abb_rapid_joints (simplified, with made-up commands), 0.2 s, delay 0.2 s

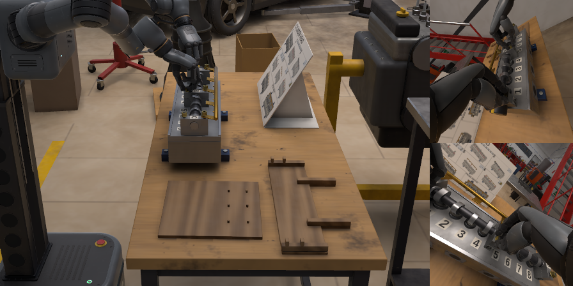R joints 105 63 -113 134 44 -63 110, 520 -61 184, 7 0 -100, 100 -1 7, 7, tips 17 33 124, 24 58 126, 6 57 125, -13 41 66. L joints 94 87 -101 128 104 -28 -10, 516 147 185, 4 -7 -100, -50 87 -8, 8, tips 16 -35 124, 24 -57 125, 6 -61 125, -13 -41 67. Torso joints 671. Base. Camera 618 -1826 865, 0 89 -45, 100 1 0
T_ROB_R: MoveAbsJ [105.0,63.0,-112.9,133.8,43.6,-63.0,110.4], v10, fine, tool0;
T_ROB_R: g_MoveTo 7.5;
T_ROB_R: Set_thumb [16.5,33.3,124.2];
T_ROB_R: Set_index [24.4,57.8,125.9];
T_ROB_R: Set_middle [5.6,56.8,125.0];
T_ROB_R: Set_ring [-13.1,40.6,66.4];
T_ROB_L: MoveAbsJ [94.3,87.4,-101.3,127.6,103.9,-28.1,-10.3], v10, fine, tool0;
T_ROB_L: g_MoveTo 7.6;
T_ROB_L: Set_thumb [16.5,-35.0,124.1];
T_ROB_L: Set_index [24.4,-57.3,125.5];
T_ROB_L: Set_middle [5.6,-61.1,124.8];
T_ROB_L: Set_ring [-13.1,-40.6,66.7];
Set_torso [670.9];
Set_base [0.0,0.0,0.0];

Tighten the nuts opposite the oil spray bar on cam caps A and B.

T_ROB_R: MoveAbsJ [106.2,55.0,-109.8,131.0,54.3,-77.4,125.7], v200, fine, tool0;
T_ROB_R: g_MoveTo 0.0;
T_ROB_R: Set_thumb [20.2,63.4,111.8];
T_ROB_R: Set_index [22.4,38.7,118.4];
T_ROB_R: Set_middle [5.6,43.0,118.1];
T_ROB_R: Set_ring [-13.1,40.6,63.4];
T_ROB_L: MoveAbsJ [87.9,82.5,-90.0,116.3,128.6,-42.7,-46.2], v300, fine, tool0;
T_ROB_L: g_MoveTo 0.0;
T_ROB_L: Set_thumb [19.7,-57.1,115.0];
T_ROB_L: Set_index [23.4,-44.7,120.1];
T_ROB_L: Set_middle [5.6,-46.8,118.8];
T_ROB_L: Set_ring [-13.1,-40.6,63.7];
